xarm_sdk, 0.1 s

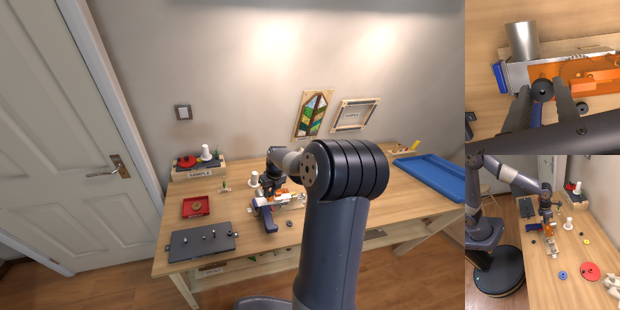R 520 64 928, 0 1 -100, 48 -88 0, 28. Base. Camera 28 166 1501, 80 12 -59, 14 -99 0
arm.set_servo_cartesian([520.1, 64.5, 928.3, -179.8, -0.2, 28.9])
arm.set_gripper_position(214)
base.move(0.0, 0.0, 0.0)

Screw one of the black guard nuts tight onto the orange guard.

arm.set_servo_cartesian([520.9, 65.1, 928.6, -179.8, -0.2, 58.4])
arm.set_gripper_position(310)
